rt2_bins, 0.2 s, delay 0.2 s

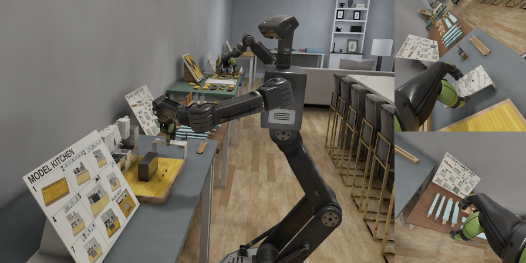R 301 -499 317, 1 -1 -100, 98 -17 1, 67, tips 15 5 125, 24 88 126, 6 88 125, -10 40 66, -22 39 59. L 504 40 62, 0 -2 -100, 0 100 -2, 53, tips 15 -13 125, 24 -80 125, 6 -80 125, -10 -40 60, -21 -40 55. Base. Camera 131 1687 598, 14 -95 -28, -99 -16 4

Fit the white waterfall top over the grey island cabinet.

0 128 128 128 128 128 128 75 128 128 128 128 128 128 128 128 128 128 128 128 128 128 128 129 137 155 128 129 142 155 128 128 128 128 128 128 128 128 128 128 128 127 128 127 127 128 128 128
